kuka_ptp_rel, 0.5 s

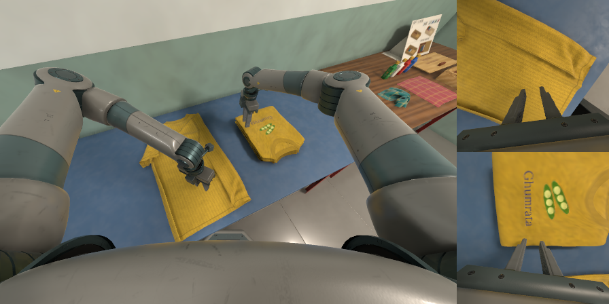R joints 83 14 -104 60 -88 73 -60, 740 -98 95, -1 1 -100, -96 -27 0, 34. L joints 87 27 -123 134 62 -68 86, 377 116 74, 0 0 -100, -45 -89 0, 37. Torso joints 799. Base. Head 0 56. Camera 128 1 712, 56 0 -83, 0 -100 0

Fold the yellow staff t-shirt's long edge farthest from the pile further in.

SET_base({forward 2.9, left -37.5, turn_left 11.23})
